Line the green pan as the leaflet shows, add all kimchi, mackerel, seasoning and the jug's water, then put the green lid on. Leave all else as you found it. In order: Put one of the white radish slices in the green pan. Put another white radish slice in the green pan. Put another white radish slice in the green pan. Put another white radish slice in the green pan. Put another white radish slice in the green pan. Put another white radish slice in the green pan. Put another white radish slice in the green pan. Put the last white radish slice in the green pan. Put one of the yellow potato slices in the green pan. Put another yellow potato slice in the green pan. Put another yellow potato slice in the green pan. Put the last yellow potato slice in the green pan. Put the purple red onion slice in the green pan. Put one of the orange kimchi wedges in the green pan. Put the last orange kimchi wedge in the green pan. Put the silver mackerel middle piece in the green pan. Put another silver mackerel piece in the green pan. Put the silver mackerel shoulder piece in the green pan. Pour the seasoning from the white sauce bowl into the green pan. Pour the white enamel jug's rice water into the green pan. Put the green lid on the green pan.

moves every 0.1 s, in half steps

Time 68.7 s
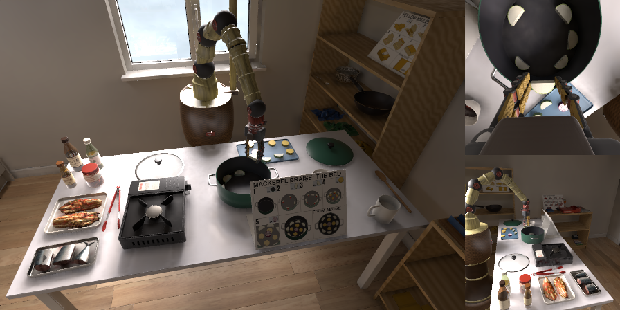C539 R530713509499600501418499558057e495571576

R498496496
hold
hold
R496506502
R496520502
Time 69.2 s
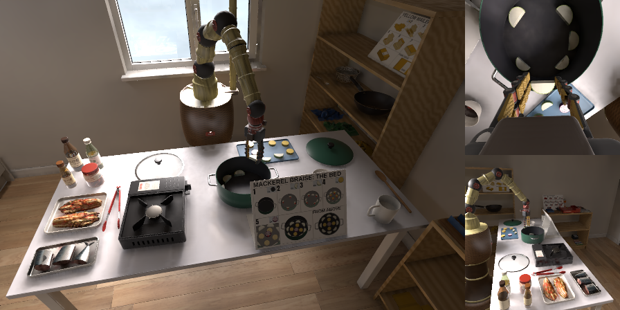C539 R530715509500600500419500558057e494571575

R496540502
R498558501
R498574501
R497582504
R497576504
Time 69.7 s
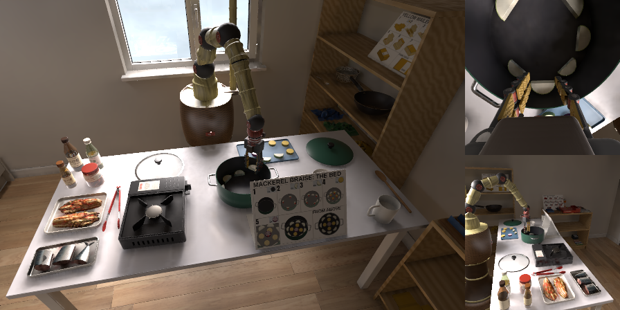C539 R530734508499600501419499558057e498581568

R497566504497502499500
R497552504
R499536503
R498520501
R496512502500500500507
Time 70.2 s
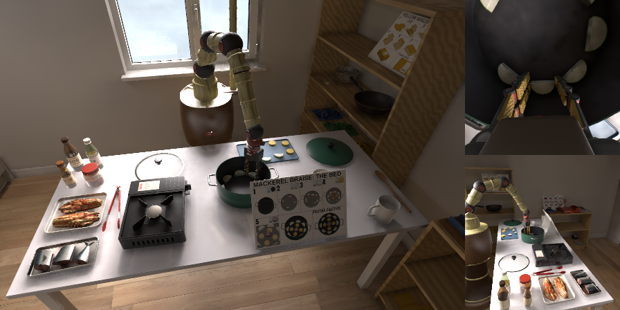C539 R530746509499600500419500559057e501590563

hold
hold
hold
hold
hold
R498490501
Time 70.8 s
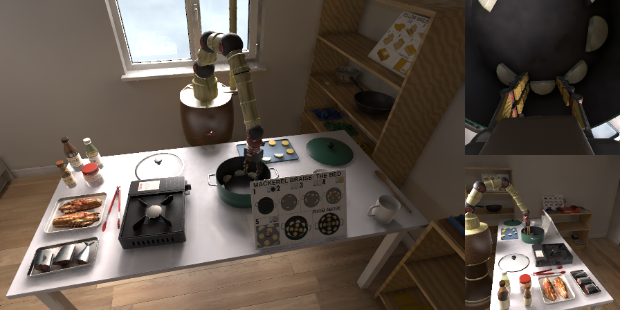C539 R530746509499600500419499559064e501591563

R498480501
R498456501
R499432503
R499406503499498498500
R502394504501498497505
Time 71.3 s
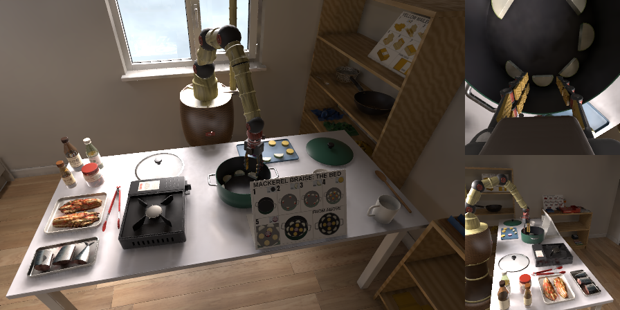C539 R530733509500600499419501558064e498582569

R510400515502494499500
R526418532503488501500
R546448555501482502500
R563474573500474500500
R571500585502470499500
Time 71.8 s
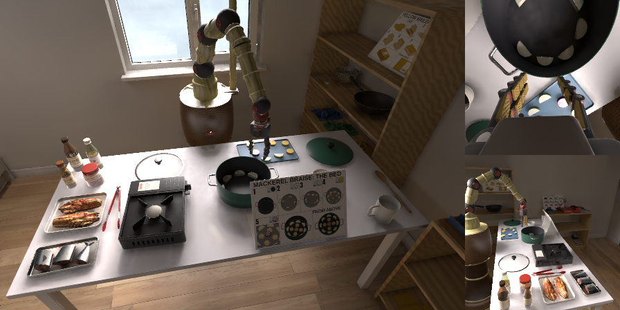C539 R540715520500600499411501546069e499569581

R575514587502468499500
R574530586502468499500
R571540585502468499500
R569550586502468499500
R568552584502468499500
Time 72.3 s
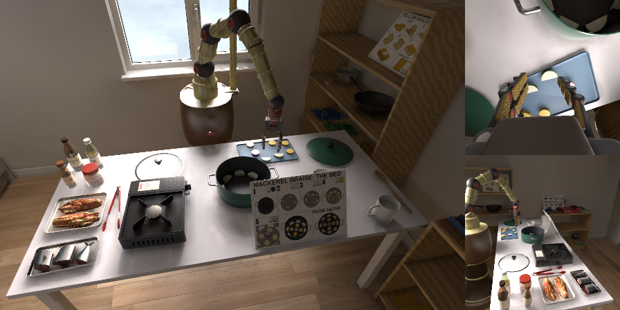C539 R560724542500600500402500518069e512573589

R563550578502468499500
R556542568501472497500
R540530551501480497500
R524518533501488497500
R510508515
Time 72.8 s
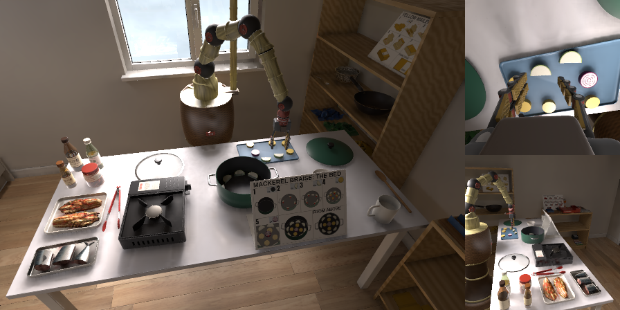C539 R573734558500600500400500497069e523579594

hold
R499496503
R499496503
hold
hold
R498504501500500500497
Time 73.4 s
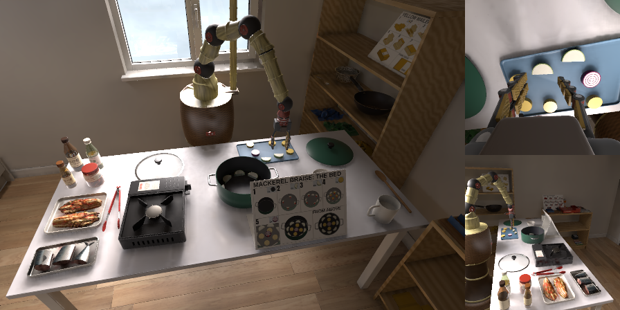C539 R574735558501600500400501496069e524580594

R497512499
R497522499
R499530498498498501500
R498534501
R498532501
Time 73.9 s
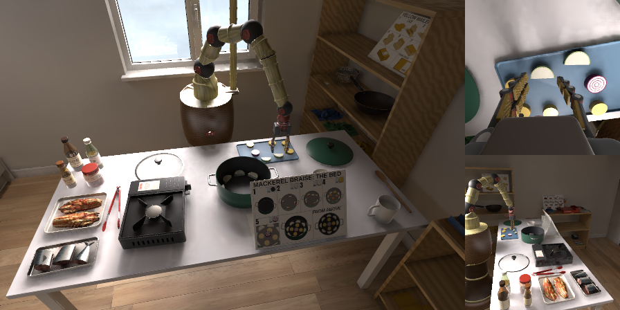C539 R574742558500600500400500496066e527585592

R496520502
R496510502
hold
hold
R498496501500500500489
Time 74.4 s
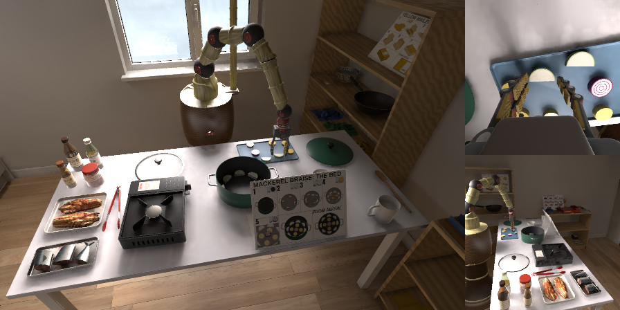C539 R574746558500600500400500496066e528587591

hold
hold
hold
hold
hold
